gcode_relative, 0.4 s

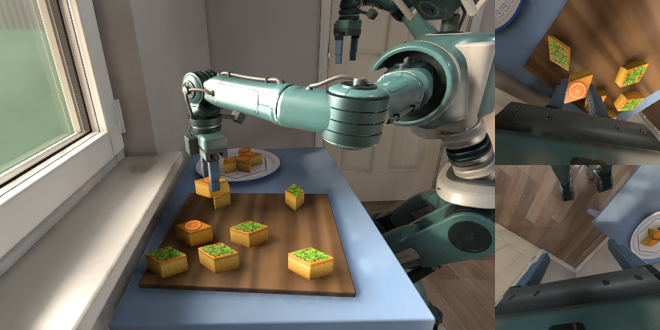R 336 -105 1068, 0 0 -100, 0 100 0, 110. L 346 558 862, 1 0 -100, -91 42 -1, 36. Base. Camera -118 964 1163, 60 -69 -40, -77 -64 -5

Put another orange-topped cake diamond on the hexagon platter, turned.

T2 G91 G1 X53.0 Y-72.7 Z3.2 A0.1 B-0.1 C-14.7 S32.5
